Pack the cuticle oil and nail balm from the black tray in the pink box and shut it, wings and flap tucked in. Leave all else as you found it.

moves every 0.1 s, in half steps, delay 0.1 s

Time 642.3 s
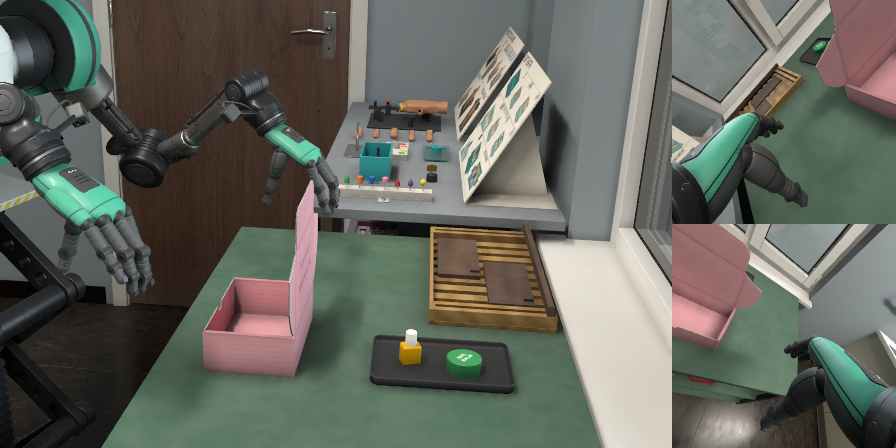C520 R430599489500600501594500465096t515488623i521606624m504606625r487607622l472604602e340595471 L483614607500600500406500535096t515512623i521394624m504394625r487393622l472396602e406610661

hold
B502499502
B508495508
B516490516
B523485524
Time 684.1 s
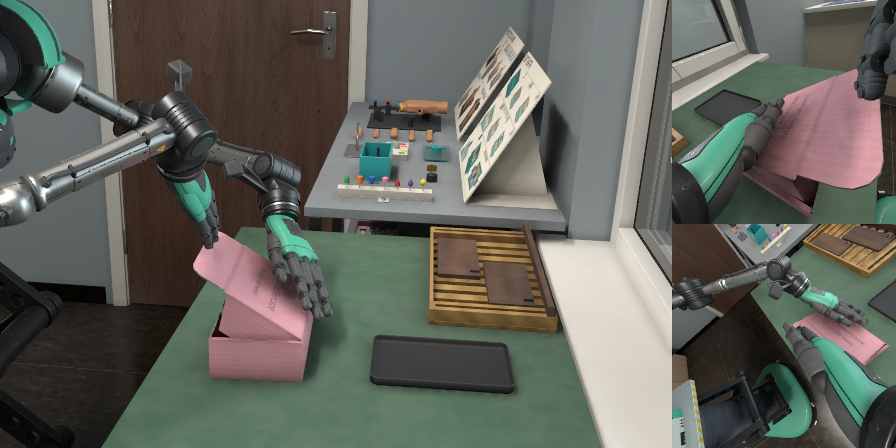C520 R435592528425555538565548559030t556604574i527643597m505654602r482645597l460623585e392570441 L474634544467588465433504574028t555396574i527357597m504350606r482355597l461379588e415591638

R476570502 L490516501499500492500
R474580500 L492512501
R476580500 L494508500m500496495
R482576501e484514497 Lm500497495
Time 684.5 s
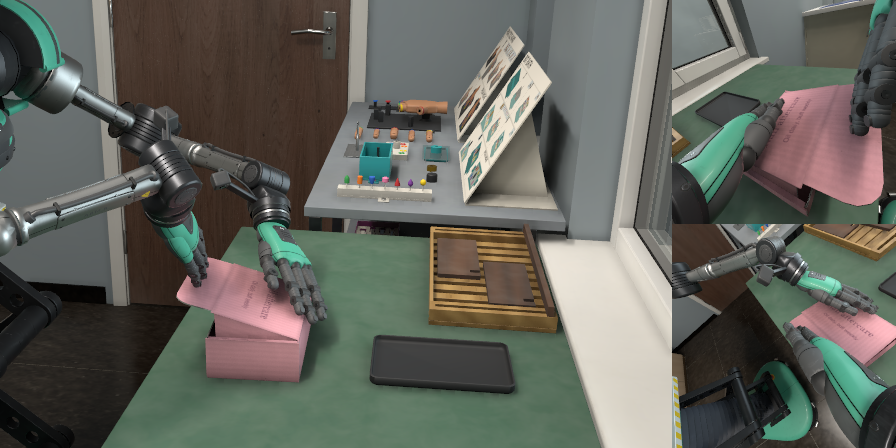C520 R429609529425555538565548559030t556604574i527643597m505654602r483645597l460623585e386576439 L472637544471589465433508574029t555396574i527357597m505348604r482355597l461379588e412593640

R490568501 Lm500498496
R494560498r499499501 Lm500498496
R492556499498500500500r498499501 Lm500498496
R490552501 Lm500499496
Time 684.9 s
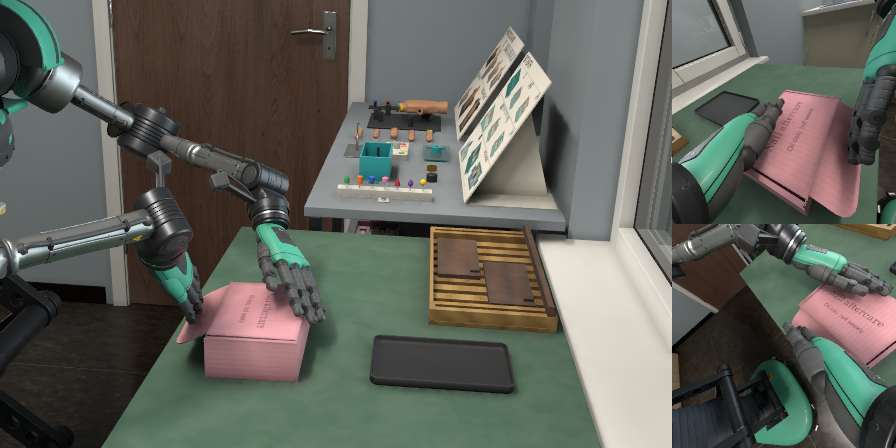C520 R428621529426555538565547559030t556604574i527643597m505654602r486645598l461623585e384578439 L471637544471589465433507574029t555396574i527357597m505347603r482355597l461379588e412593640

R494540500r495500500
R496526500l499500500 Lm500500498
R500512500r498501498 Lm500501501
Lm500503504l499498496
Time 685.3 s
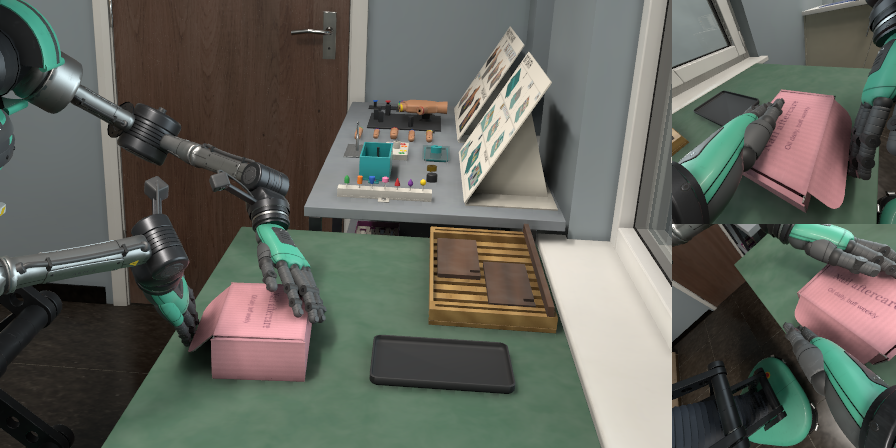C520 R426629529425555538565548559029t556604574i527643597m505654602r481644599l460623585e383581440 L471637544471589465433507574030t555396574i527357597m504346599r482355597l461379588e412593640

Lm500503504
Rr499503497l500500499 Lm500503504l499497496
R502496498r500503497 Lm501501502l500501500
R507478491500494500500l501500500 L496502500500494500500m501501502l500498497
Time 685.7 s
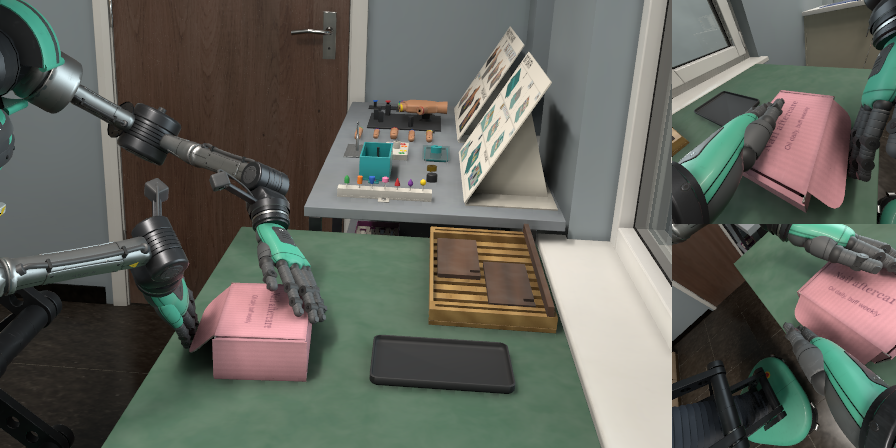C520 R426629529425555537565548559029t556604574i527643597m505654602r481644598l460623585e383581440 L472637544471589465433507574029t555396574i527357597m504347601r482355597l460379587e412593640

R513460485500490500500l501500500 L494504500500490500500l500501501
R517450489r501503497l500500501 Lm501501502l500497495
R522450496500498498500r501503496 L496502500500498502500m501502503
R528458500502498494500r500504495 Li500499499l500497495
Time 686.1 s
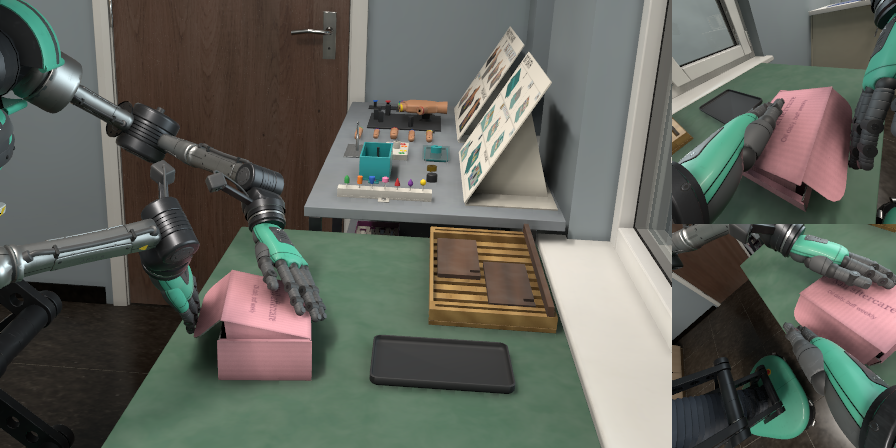C520 R428621526423555534562549562029t556604574i527643597m505654602r482644599l460623585e385579440 L471637544473589463429508570030t555396574i527356597m504345600r482355597l460379588e411593641

R534472499501500490500l500501499 Li500499499l500497495
R538488499499500484500
R536502499501500480500 L498506500502500498500i499501501m502503504l499498495
R520512501500500476500 L498512500503500486500t500500501l500501500
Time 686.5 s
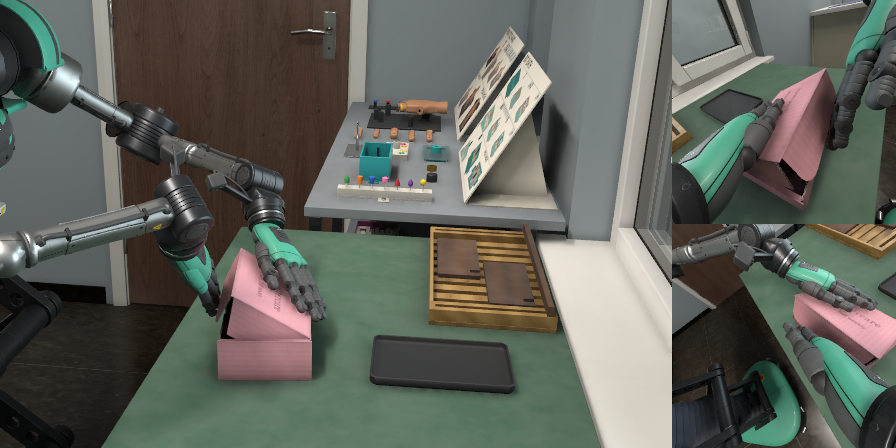C520 R436617526428561533566543562029t556604574i527643597m505654602r482645597l460624584e388578442 L471637544473589462429508570031t555396574i527354594m504345601r482355597l461378586e411593641

R502516500500500474500r500503497 L498520500502502476500i499502502
R492510499501500482500r501503497e481490483 L498524500502502470500i499502502m501505506l500501501
R486500499 L500526500502502468500t501501501i499503502l499497496
R476488496500500502500r500503496 L502530502501500466500t500500501i499501500m501506505
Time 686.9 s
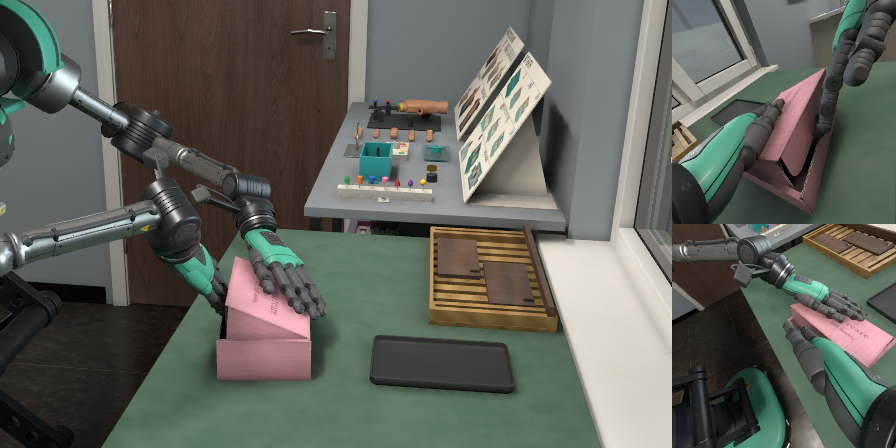C520 R436620526438571534571533562029t556604574i527643597m505654602r482646597l460624584e385577439 L473640544494592462432524570029t556396574i527357597m504348604r482355598l461381590e407595644

R465482489499500508500r500502497 L502532502503500462500i499501499m502500499
R460466475499500512500r500501498 L504530502503502462500t501500500i499500499
R461450459501500516500r500499501 L504528500501502464500t500500499i499500498m502499498
R471438440501500518500 L504524500502500470500i500499497m501500499
